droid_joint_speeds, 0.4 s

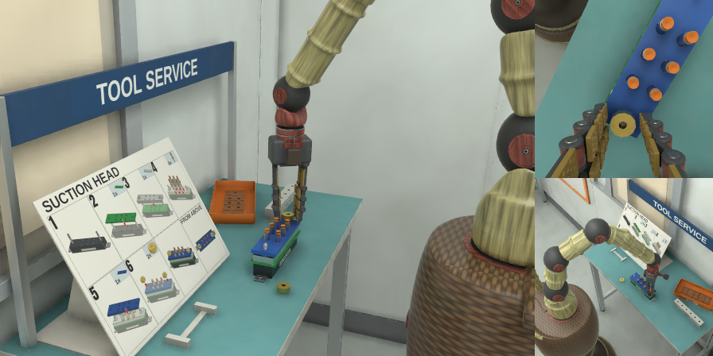R joints 15 13 38 95 0 34 -143, 532 -135 89, -1 0 -100, 79 61 -1, 35. Torso joints 251. Base. Camera 45 985 605, 41 -85 -34, -90 -44 3

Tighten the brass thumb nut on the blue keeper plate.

[0.00, 0.00, 0.00, 0.00, 0.00, 0.00, 0.00, 0.84, 0.000, 0.000, 0.000, 0.000]
